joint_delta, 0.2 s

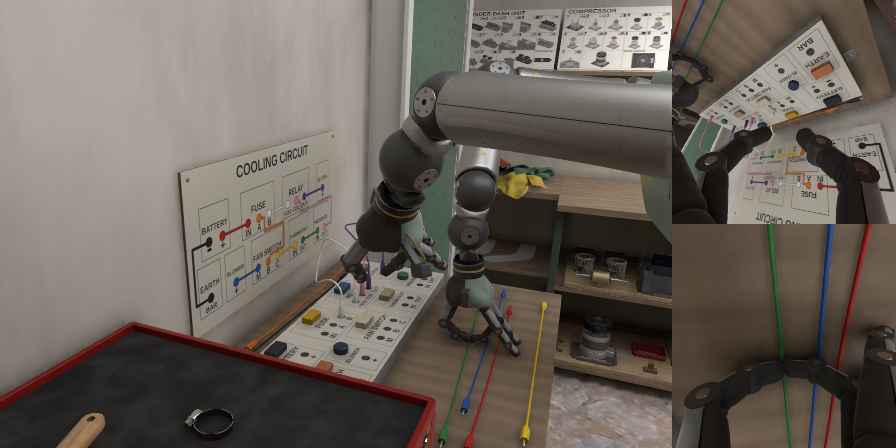R joints 102 -2 -130 100 -48 11 13, 413 23 1, -10 0 -100, -99 5 10, 0, tips 0 -9 128, 23 87 141, 0 6 131, -23 88 141. L joints 115 71 -110 110 -58 19 -5, 553 282 236, 28 -48 -83, 78 62 -9, 24, tips 0 22 145, 23 -102 129, 0 -20 146, -23 -102 129. Torso joints 724. Base. Camera 381 1023 544, 29 -91 -29, -95 -30 1

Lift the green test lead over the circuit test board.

R510503506513494495508500t500507496i500502499m500487492r500501499 L500500500501500500500500t500500500i500500500m500500500r500499500 B500500500
